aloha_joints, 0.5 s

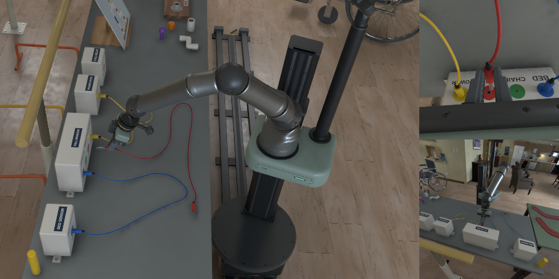R joints 38 42 -38 99 50 28 -34, 301 -573 83, 15 -39 -91, 94 35 0, 13. Torso joints 500. Base. Camera 1485 14 1523, -68 -13 -72, -29 95 10
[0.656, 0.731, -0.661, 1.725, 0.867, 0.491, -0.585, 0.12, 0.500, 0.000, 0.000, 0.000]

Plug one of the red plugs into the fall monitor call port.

[0.661, 0.788, -0.674, 1.665, 0.872, 0.500, -0.523, 0.00, 0.500, 0.000, 0.000, 0.000]
